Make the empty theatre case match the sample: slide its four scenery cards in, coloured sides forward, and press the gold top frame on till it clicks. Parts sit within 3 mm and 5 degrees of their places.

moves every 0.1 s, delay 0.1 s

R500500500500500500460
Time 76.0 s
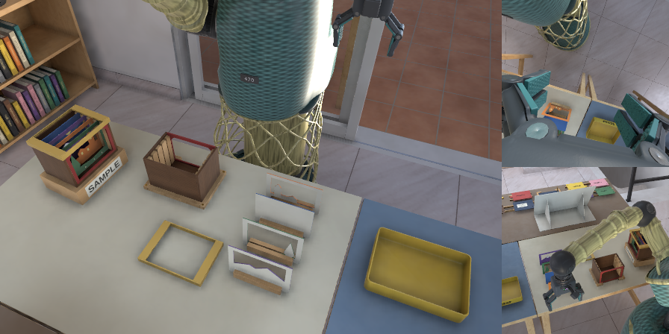C547 R566621459500600500593500464112e447575455

R499501498500502500460
R496503494500504500460
R492506488500507500460
R488509481500512500460
R484512475500516500463
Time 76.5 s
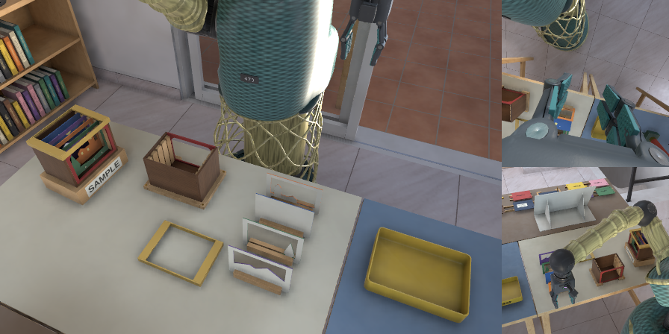C547 R563623455500600500590500456047e445575455

R482513472500517500500
R481514472500518500500
R481514471500518500500
R482514471499518500500
R482513471499518500500
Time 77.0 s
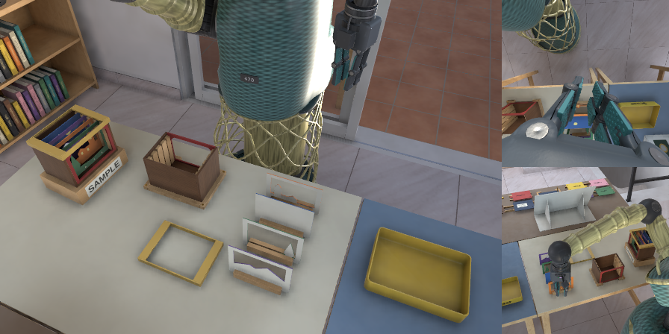C547 R553631440500600500571500429020e436577455

R482513472500518500500
R481514471500518500500
R481514471499518500500
R482514472499518500500
R482514472500518500500
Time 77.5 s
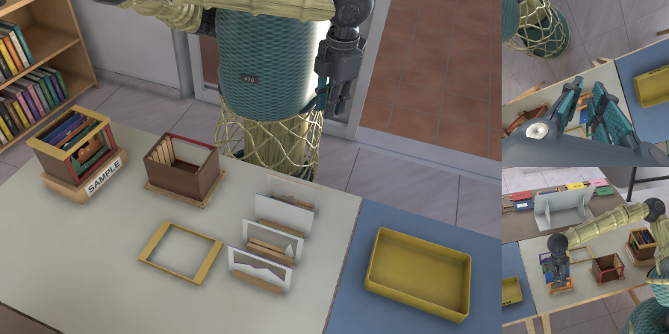C547 R543639424500600500542500409020e428579456

R482514471500518500500
R482514471500518500500
R482514472499518500500
R482514472499518501500
R481513472500518501500
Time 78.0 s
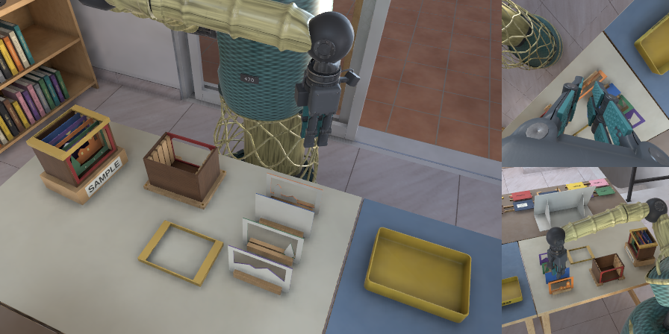C547 R532647409500600500508500400020e423581456

R482513471500518500500
R482514471499518500500
R483513474499518500500
R486511478499518500500
R489514482499515500500
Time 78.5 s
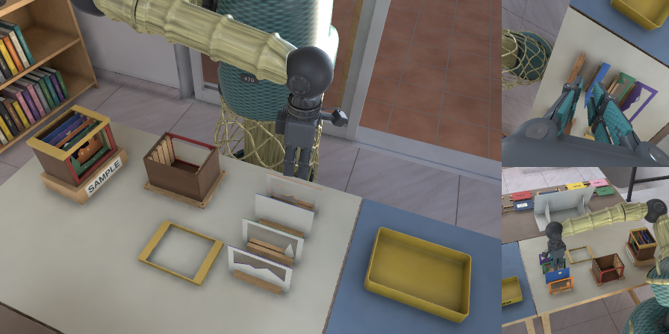C547 R522654393500600500473500404020e421584455

R490519483500510500500
R492522487500506500500
R495522492
R498516497
R499509499
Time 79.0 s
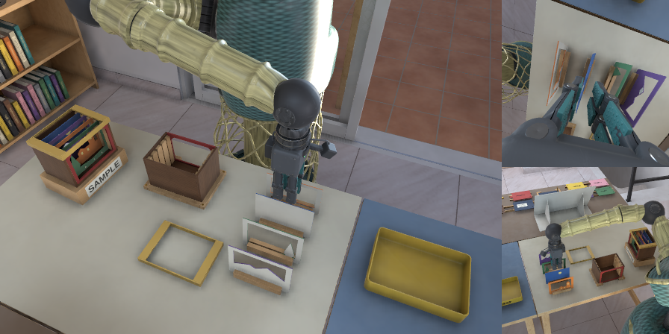C547 R518665386500600500460501408020e420588453

R500504500
hold
hold
hold
hold
R499504500
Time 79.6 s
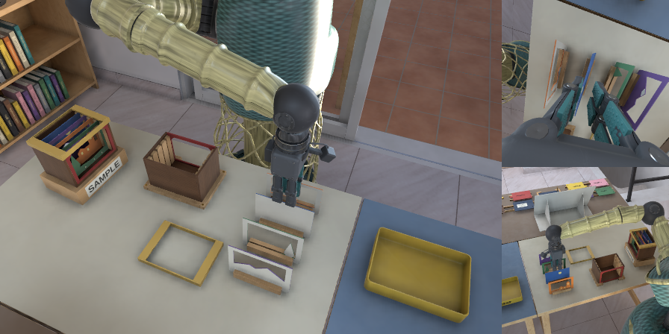C547 R518667386500600500460500408020e420589452

R498508501
R498513501
R499515500500501500500
R500514500
R500510501
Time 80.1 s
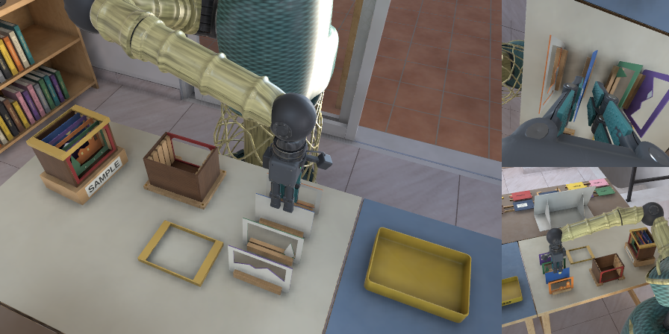C547 R517673386500600500460500408020e419592451

R500505501
hold
hold
R501500500500500500480
hold
R500500500
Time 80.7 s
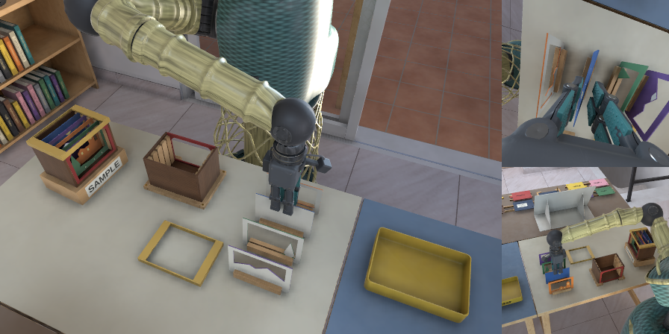C547 R517675387500600500460500409017e419593451

hold
R500499500
R500494500
R500487500
R500476500
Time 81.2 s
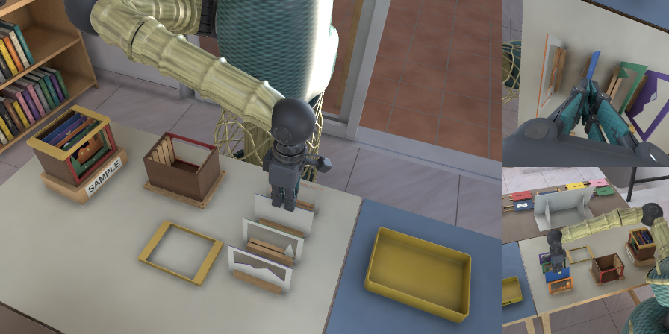C547 R517674386500600500460500409001e419592451

R500465501
R497456502
R491451504
R480454509
R469462514
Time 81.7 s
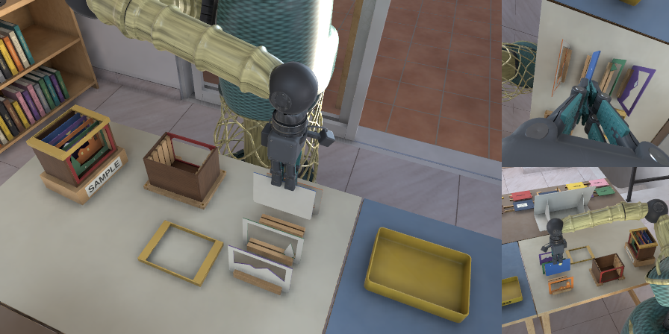C547 R516654387500600500460500408001e418584456

R460475519
R454487522
R451495523
R450499523
R450500523
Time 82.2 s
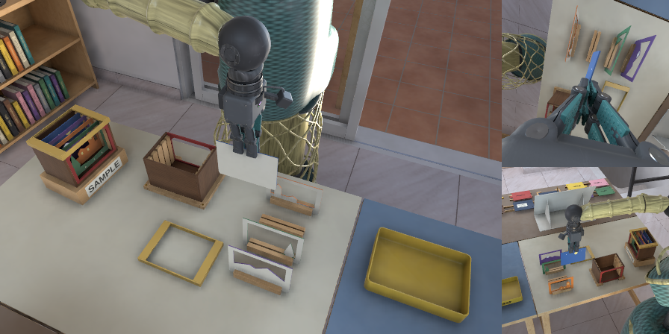C547 R494642398501600499460500408001e398579470

R450500523
R451500523
R451501523
R454502521
R459503519
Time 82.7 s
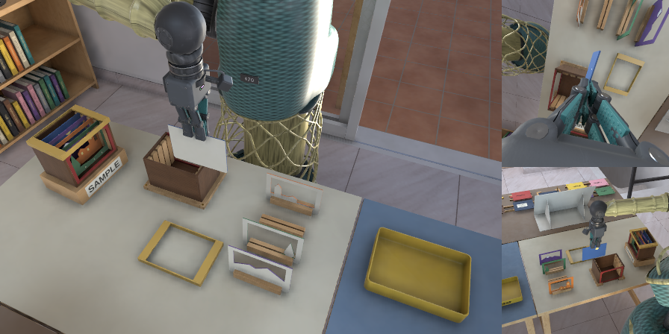C547 R467642411501600499460500408001e375581488

R469506514
R480508509
R491507504
R498504501
R500502500
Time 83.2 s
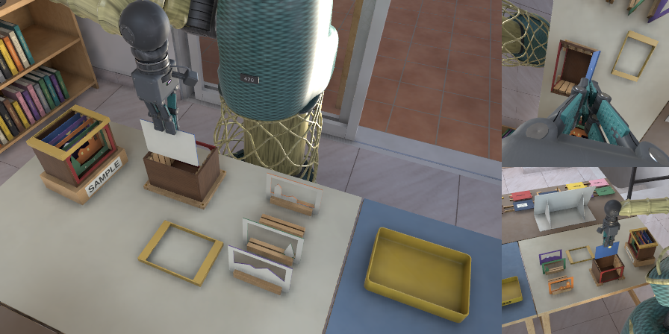C547 R452645418501600500460500408001e364585499

hold
hold
hold
hold
R501503501
R501506501
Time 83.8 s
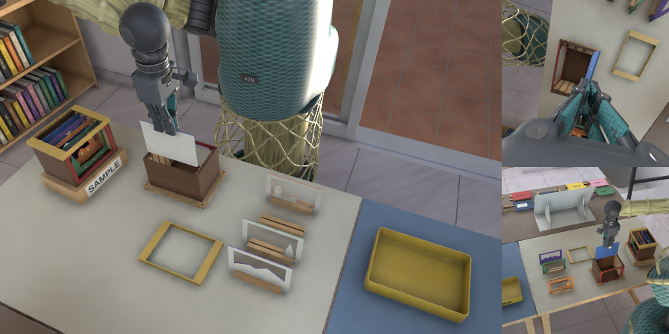C547 R452645418500600500460500409001e364585499

R501509501501499500500
R501510501
R501511500500500500500
R500512500
R500518500
